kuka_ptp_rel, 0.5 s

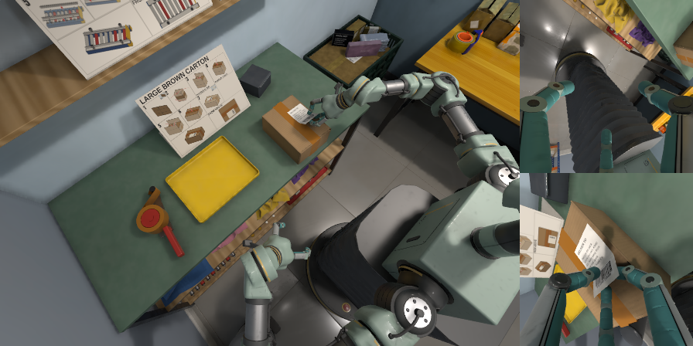R joints 84 41 -78 103 91 -84 -97, 619 -153 955, 52 24 -82, -85 0 -53, 24, tips 0 -19 147, 16 9 146, -20 11 146. L joints 96 83 -83 127 -91 95 -13, 332 290 985, 0 -47 -88, 86 -44 24, 104, tips 0 60 147, 52 -30 147, -52 -30 147. Torso joints 306. Base. Camera 291 396 1782, 33 -24 -91, -68 -73 -5

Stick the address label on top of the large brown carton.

R: PTP_REL {A1 0.41, A2 1.87, A3 -0.47, A4 4.97, A5 0.00, A6 -1.18, A7 3.71}
R: GRIP(32.4)
R: SET_middle({middle_x 6.9, middle_y -2.3, middle_z -0.1})
L: GRIP(103.9)
